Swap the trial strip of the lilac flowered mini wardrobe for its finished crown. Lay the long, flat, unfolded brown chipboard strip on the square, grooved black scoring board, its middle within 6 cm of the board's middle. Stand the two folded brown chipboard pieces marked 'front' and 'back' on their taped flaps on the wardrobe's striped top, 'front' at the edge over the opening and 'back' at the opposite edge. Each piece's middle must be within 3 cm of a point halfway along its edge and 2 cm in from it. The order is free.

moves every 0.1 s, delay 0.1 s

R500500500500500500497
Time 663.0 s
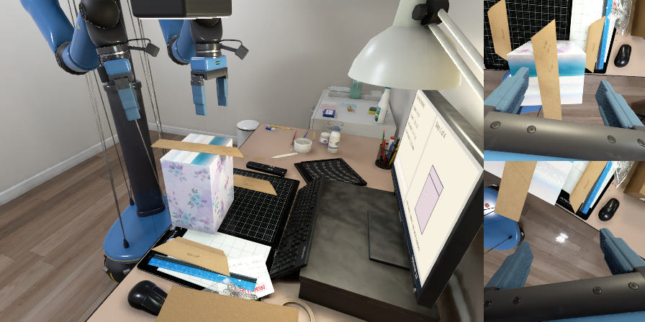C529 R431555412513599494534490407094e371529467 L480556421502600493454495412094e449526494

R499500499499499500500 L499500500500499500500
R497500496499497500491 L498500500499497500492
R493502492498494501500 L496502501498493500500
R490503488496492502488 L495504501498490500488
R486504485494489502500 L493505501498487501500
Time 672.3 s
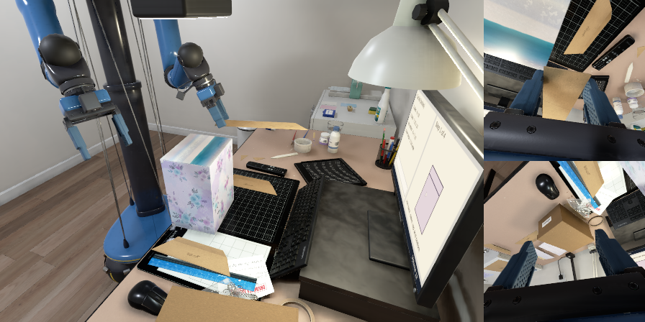C529 R426568384539586466569497572082e358537467 L487581463541591496509501600056e432557533

R532507507496484501500 L548502519501496499500
R531507507496484501500 L548501519500496499500
R527506507497487501500 L548500519500495499500
R523505506497489501500 L548499519500495499500
R516503503498492500500 L548499519500496499500
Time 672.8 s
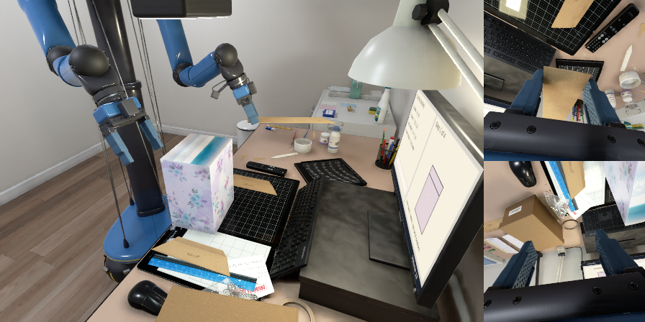C529 R444572388545585473545505589082e365531465 L514582473541591500500500600056e442554532

R510502503499495500500 L548499519500496499500
L547498519500495499500
L547498519500495500500
R499500500 L547499519500496500500
L545500518500496499500
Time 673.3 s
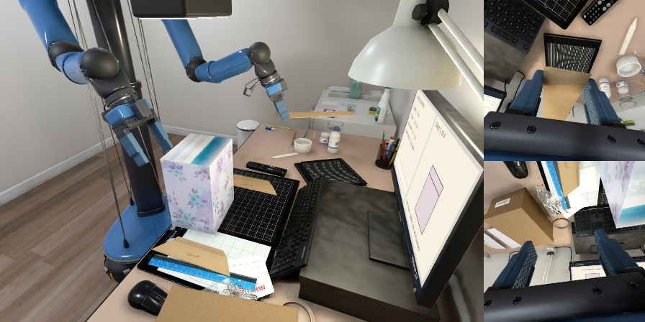C529 R449574389547585475537507593082e368528464 L541582484541591504491500600056e457549530

L540500516500496499500
L534500513500497499500
L524499509500498499500
L514499505
L506499502500499500500
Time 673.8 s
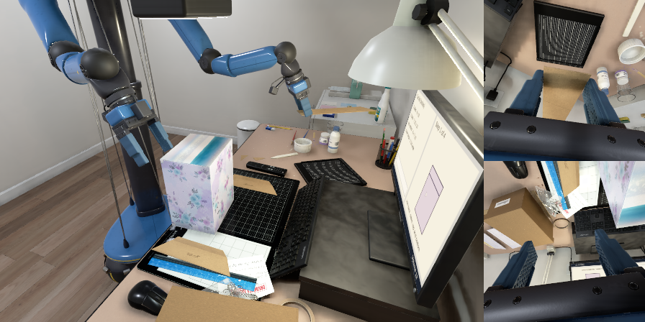C529 R449574389547585475537507593082e368528464 L562582492542591507485500599056e470541529

hold
hold
hold
hold
R500502500 L500502500
R500506500e500506500 L500506500e500507501
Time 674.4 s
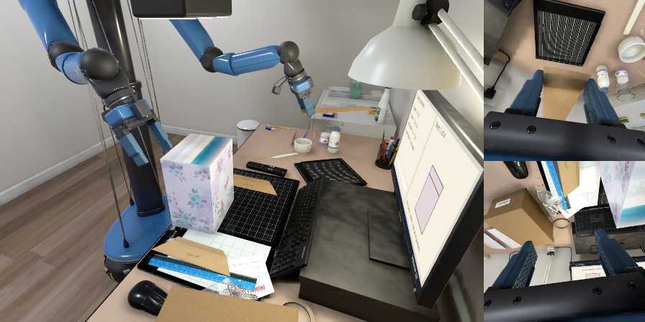C529 R449574389547585475537507593082e368528464 L564582493541591507484500599056e471540529

R500511500e500513500 L500511500e500514501
R500515500e500517500 L500515500e499518501
R500519500e500519500 L500519500e499519501
R500523500e500520500 L500523500e499521501
R500526501e500521500 L500526501e499522501
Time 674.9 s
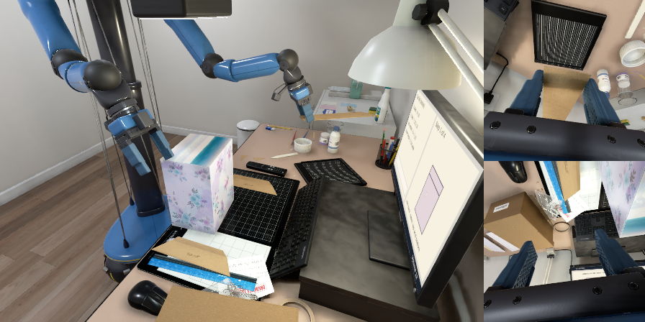C529 R449581389547585475537507593082e368535464 L564590493541591507484500599056e471547529

R500523500e500521500 L500523501e499521501
R500520500e500521500 L499519500e499521500
R499520500e500521500 L499520500e499521500
R499519501e500521500 L500520500e500521500
R500520500e500521500 L500519500e500521500
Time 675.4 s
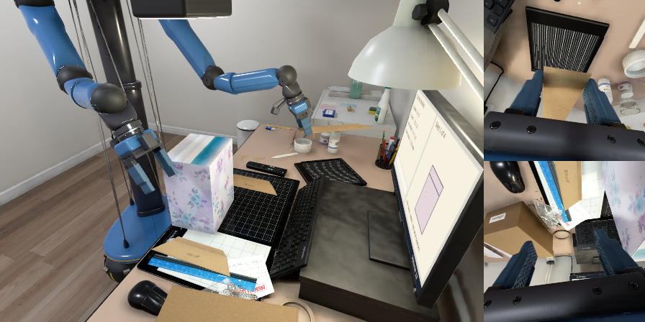C529 R449594389547585475537507593082e368547464 L563603493541591507484500599056e471559529

R500521500e500521500 L500520500e500521500
R500521500e500521500 L500521500e499521501
R500521501e500521500 L500521500e499521501
R500520501e500521500 L499520500e499521500
R499520500e500520500 L499520501e500521500
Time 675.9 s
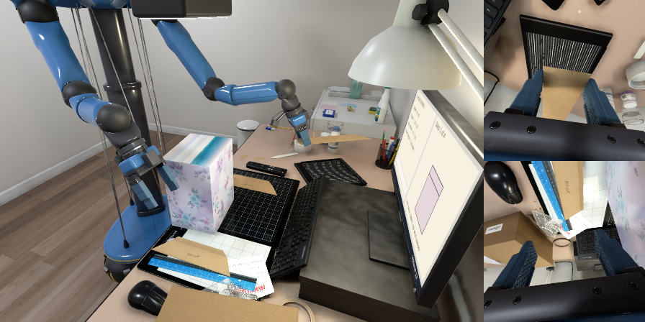C529 R449606389547585475537507593082e368558464 L564614493542591507484500599056e471570529

R499519500e500520500 L500518501e500520500
R500519500e500520500 L500519500e500520500
R500520500e500520500 L500520500e500520500
R500520500e500520500 L500520500e500520500
R500519500e500520500 L500519500e500520500
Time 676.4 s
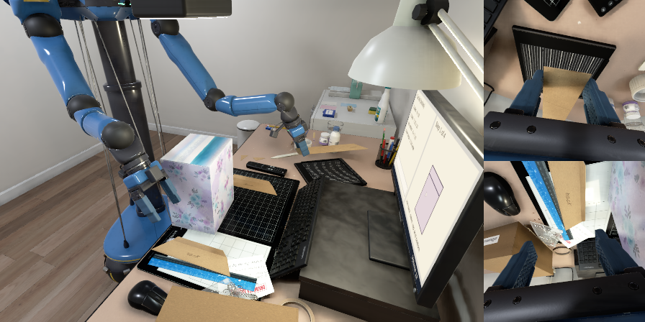C529 R449617389547585475537507593082e368570464 L564626493541591507484500599056e471582529

R500519500e500520500 L500519500e500521500
R500520500e500521500 L500520500e499521500
R499521501e499521500 L500520500e499521501
R499519501e499520500 L500519500e500520500
R500518500e500520500 L499518500e500520500
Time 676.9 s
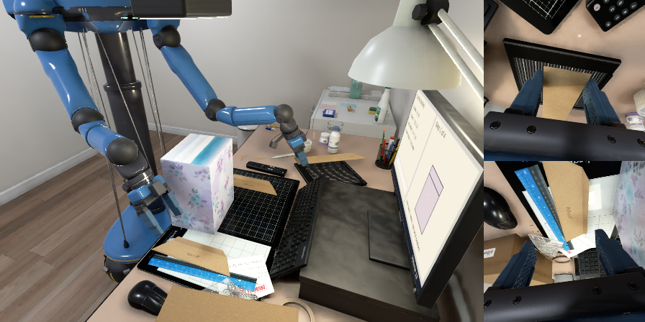C529 R449629389547585475537507593082e368581464 L564637493542591507484500599056e471593529

R500516500e500520499 L499516501e500521500
R500512500e500518500 L500513501e500519500
R500508500e500511500 L500508500e500511500
Re500504500 Le500504500
L500500500
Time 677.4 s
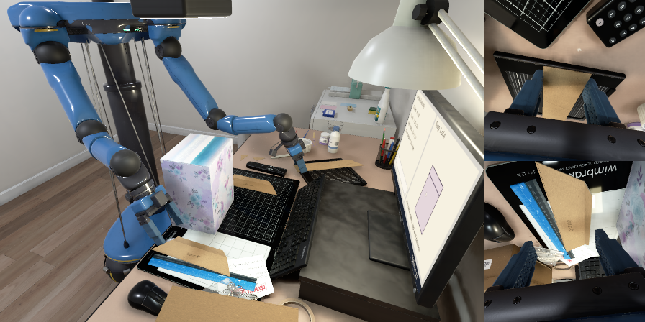C529 R449637389547585475537507593082e368591464 L564645493541591507484500599056e471603529

hold
hold
hold
R501503500 L500502500
R502506499 L500504500
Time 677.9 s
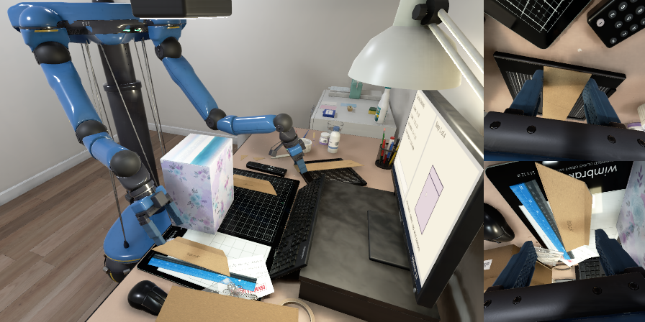C529 R449637389547585475537507593082e368591464 L564645493541591507484500599056e471603529

R503510498 L499506500
R504513498 L499508500
R504516498 L500510500
R504517498 L500511501
R503516499 L500509501
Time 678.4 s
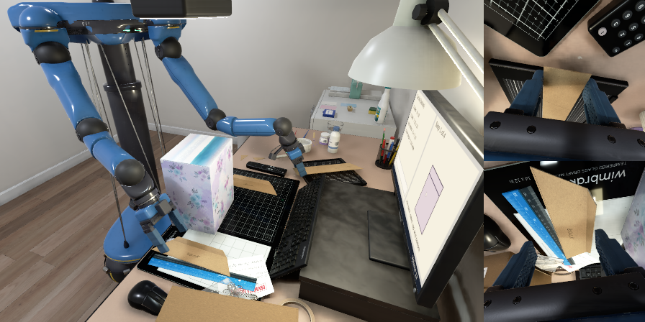C529 R451644388547585475537507593082e370588462 L564650493541591507484500599056e471603529

R502513500 L500507500
R501511502 L500504500
R501509502 L500502500
R501507502
R500507502
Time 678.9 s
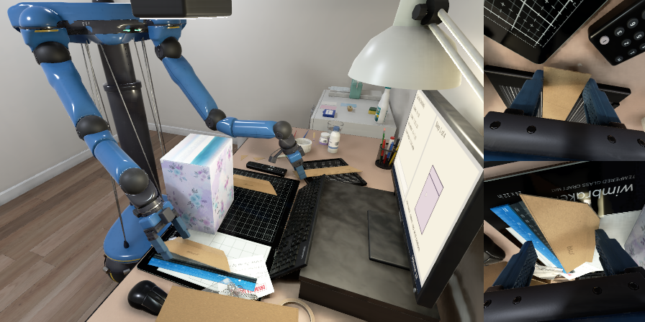C529 R452651389547585475537507593082e372585461 L564653493541591507484500599056e470603529

R500506502
R500506502
R500505501
L500500500500500500518
R500505501
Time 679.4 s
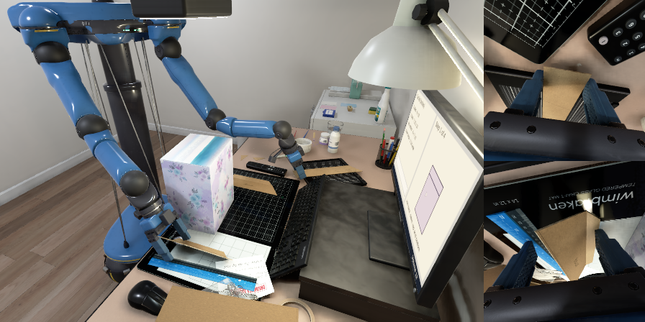C529 R452652389548584475537507593082e372585461 L563652493542591507484500599056e470603529

hold
hold
hold
R500505501
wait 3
R500503501499500501497 L500498499
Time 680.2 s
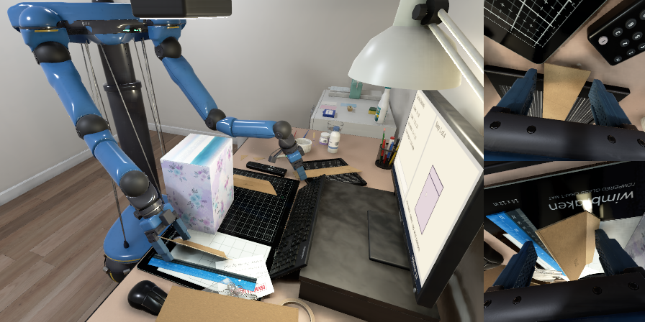C529 R452652389548584475537506593082e372585461 L563652493542591507484500599074e470603530

R499500501500500501487 L499494499500501500503
R497495502500500500500 L496489498500502500500
R495490502501500499475 L491485497500503500506
R492487502503501497500 L482482495499505500500
R491487503505501495479 L474482492499507500500
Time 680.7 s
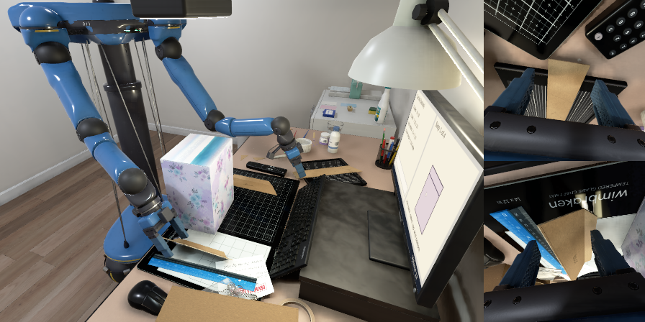C529 R451649390548584477537505593064e370588462 L561647492542591505488500599080e469604530

R490492505508501494500 L466486490499509500500
R490495504511501492495 L459490490499510500500
R489498504513501490500 L454495491499510500500
R489499505513501489495 L452498492499510501503
R489499505513502489500 L451498493499510501500
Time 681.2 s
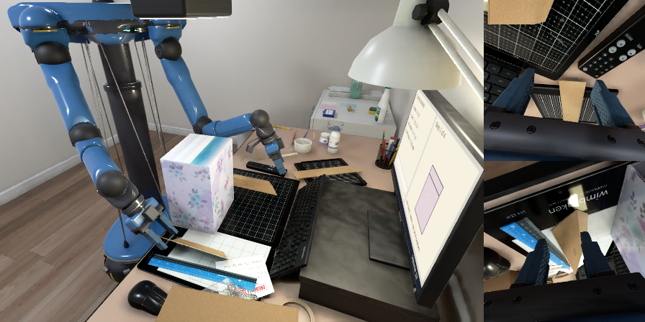C529 R445646392560579491538481591040e363593462 L539641486542591495506503600080e455613534

R490499505514502489495 L451497493499510500500
R490499504514501489500 L451497493499510500500
R490498504513501489496 L451496493498510501500
R490498504513502490500 L452495493498510501500
R491500505512501491500 L454494494499509501500
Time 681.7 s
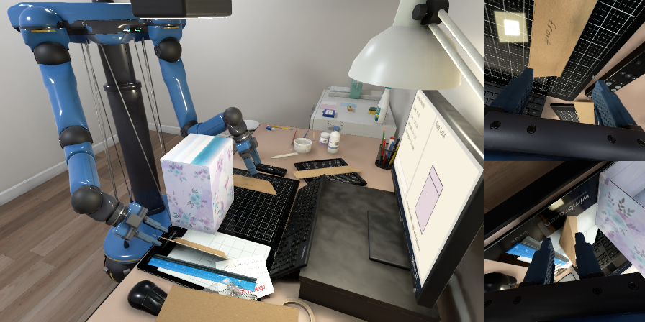C529 R439646394575565508534451580031e356594458 L512639483540590485525506597083e439621541

R493500504509501492500 L459495495500508501500
R495500503507501494500 L466497495499507501500
R498502503504500497500 L476499497499505501500
R499501502502500499497 L485500498500503500500
L493500499
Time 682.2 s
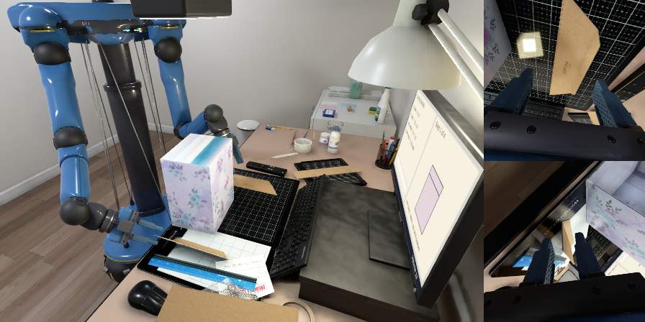C529 R436646396582555515529437572031e353594456 L493637480537590479537507593083e429623548

hold
R500500500
R500500500500500500472
hold
hold
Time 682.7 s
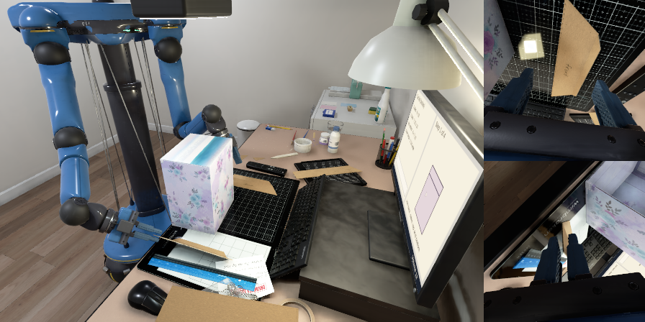C529 R436646396582555515529437572006e352594456 L492637480537590479537507593083e429623548

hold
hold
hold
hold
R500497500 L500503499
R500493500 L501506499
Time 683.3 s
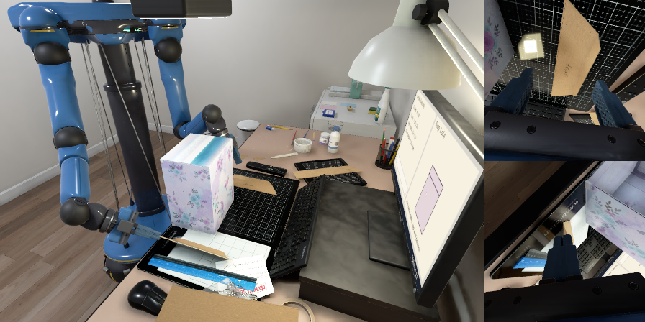C529 R436646396582555515529437572000e352594456 L492637480537590479537507593083e429623548

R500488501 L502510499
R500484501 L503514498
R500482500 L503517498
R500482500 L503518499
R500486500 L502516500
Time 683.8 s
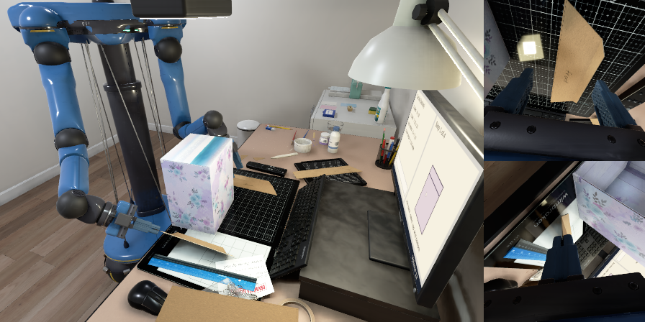C529 R436639396582555515529437572002e352596458 L494643479537590479537507593083e428624549

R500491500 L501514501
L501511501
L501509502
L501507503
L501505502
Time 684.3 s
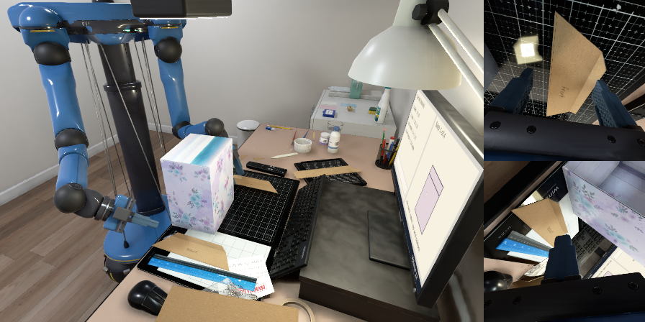C529 R436635396582555515529437572000e351597458 L495651479537590479537507593083e426624551

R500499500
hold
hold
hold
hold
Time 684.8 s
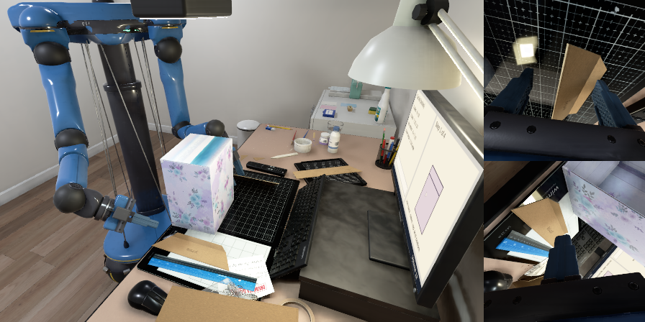C529 R436635396582555515529437572000e351597458 L495652480537590479537507593083e426624552

R501500500498499500529 L500500500
R502500500496499501540 L500501500
R504500499493498502540 L501502501
R506501499490496502540 L501503501
R507501498487495502540 L500504501500499500500
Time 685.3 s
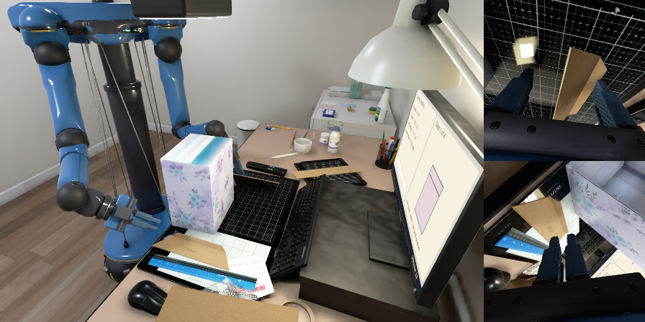C529 R437635396581557513529442576018e352597459 L495653480537590479537507593083e426624552

R509501497485495503540 L500505500
R509502497484495504535 L500506501
R509502497483495503500 L500506501
R510502498483494503500
R510502497484494504500
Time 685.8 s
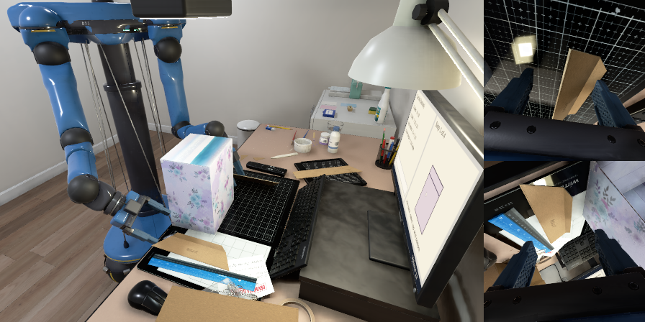C529 R442636395577564504522468592081e355597461 L495653480538590479537506593082e426624552

R510501497484495504500
R509501497485495503500
R508502498487495503500
R507501498488496502500
R506500498491498501500
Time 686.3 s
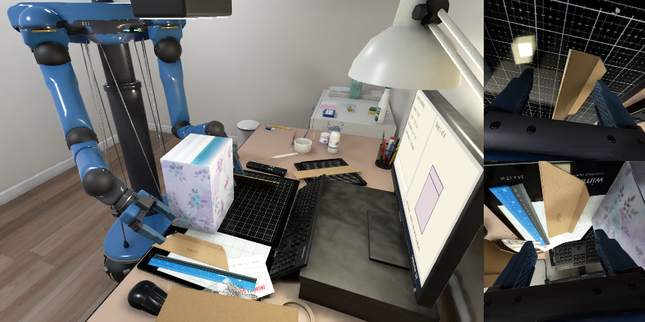C529 R446637393573568492513497599081e358597463 L495653480538590479537506593082e426624552

R504500499495499501500
R502500500498499501500
hold
hold
R503503499 L500504501499500501497
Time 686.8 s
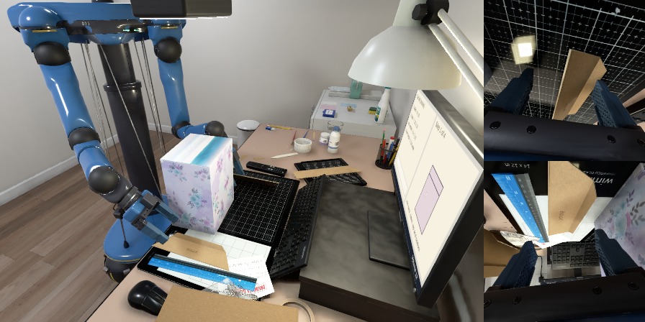C529 R448637393572568488510507599081e359598465 L495653480538590479537506593082e426624552

R504506499 L499501501499500501488
R506509499 L497496501
R507512499 L495491502500500500476
R507514499 L494488502501500498500
R506515499 L493488503502501495486
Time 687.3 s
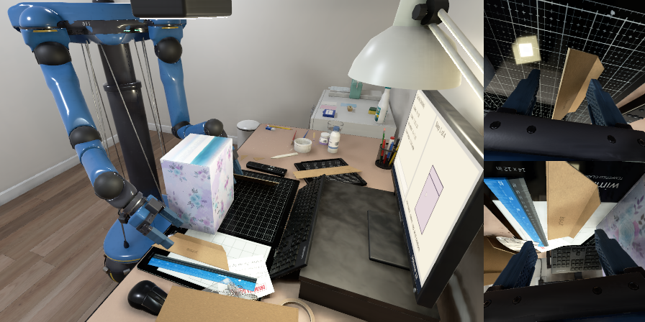C529 R451642392572568488510506599081e361596463 L494650481538590480537505593059e425624552

R504515500 L492491503504501492500
R503513501 L491494503506502489496
R502511502 L491498504508502488500
R501509503 L492499504508502487496
R501508503 L492499504509502486500
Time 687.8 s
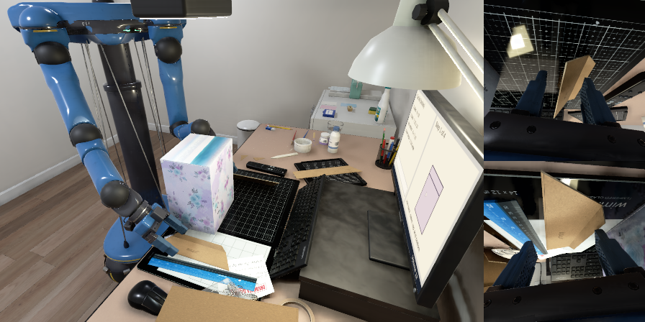C529 R453649393572568488510506599081e363593462 L489647482554583488539488591044e422624556

R500508502 L492499504509502486495
R500507502 L492499503510502487500
R501505501 L491499504511502489496
R500506501 L490499504512501490500
L491499503513500490496
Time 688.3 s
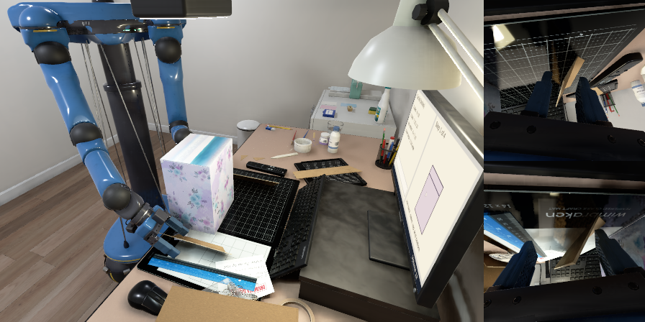C529 R454652393573568488510506599081e364592462 L484646485573569500537462585035e420624559

L492499503513500492500
L492500503512500493500
R499506501 L494501503510500495500
L496501503507500496500
L498502502504500498500
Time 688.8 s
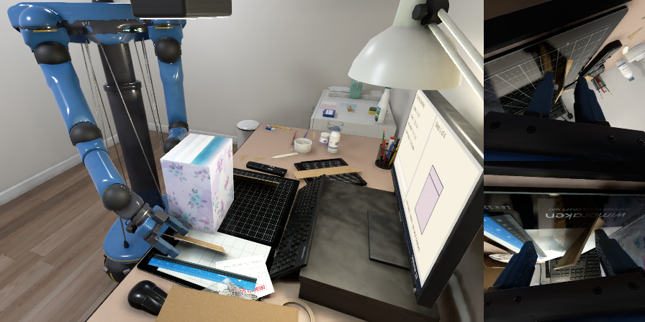C529 R453652394573568489511506599081e364592461 L480646487581557513530440574031e421624557

L500502501502500499497
L500501500
L500501500
hold
L501500499500500500472
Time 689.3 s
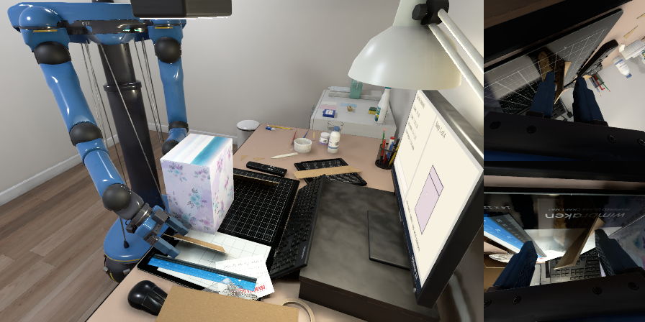C529 R453652394573568489511505599081e364592461 L479647487582555515529437572028e420624557

hold
hold
hold
hold
L500500500
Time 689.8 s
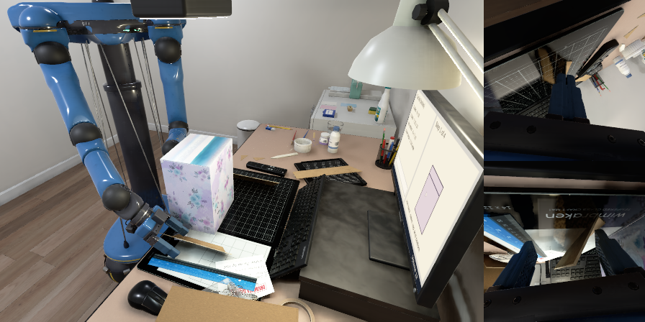C529 R453652394573568489511505599081e364592461 L480646487582555515529437572000e420624557

hold
hold
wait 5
R499504500499500501497
R499501501499500501488
R497496501 L501500499
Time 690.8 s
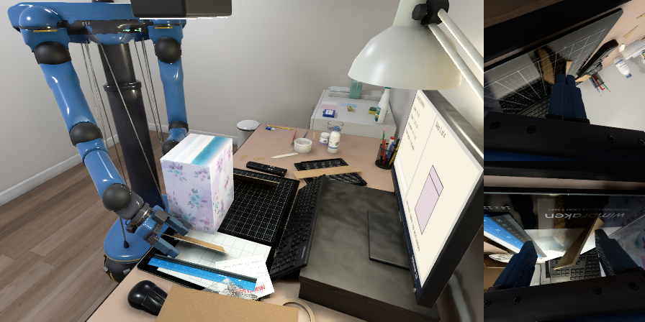C529 R453652394573568488511506599081e363593462 L480646487582555515529437572000e420624557

R496490501501500501475
R493486501503501500500 L500499499500500500500
R492487501506502498479 L500500500
R490492502510503498500
R490494501513504498495
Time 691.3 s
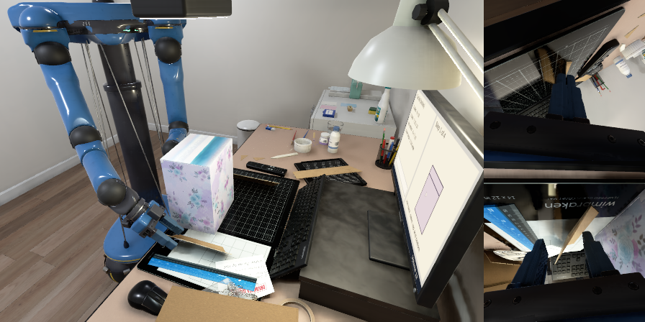C529 R451647394573568491512501599049e361596463 L480647487582555515529437572000e421624557

R490496502515505497500
R490497502516505496495
R490499503517505497500
R491498503517505497495
R490498502516505497500
